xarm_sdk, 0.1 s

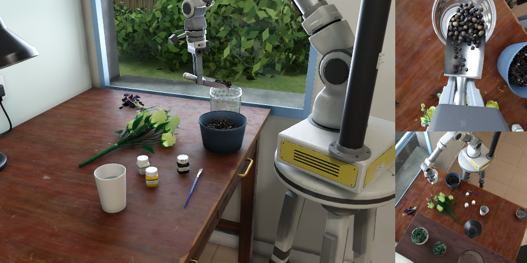R 530 6 162, -9 1 -100, -90 42 9, 17. Camera -382 910 567, 65 -64 -42, -70 -71 -1
arm.set_servo_cartesian([529.9, 5.8, 161.6, 174.9, -1.5, -115.1])
arm.set_gripper_position(176)

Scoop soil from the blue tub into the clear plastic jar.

arm.set_servo_cartesian([533.6, -5.2, 174.0, 175.8, 12.4, -120.5])
arm.set_gripper_position(5)
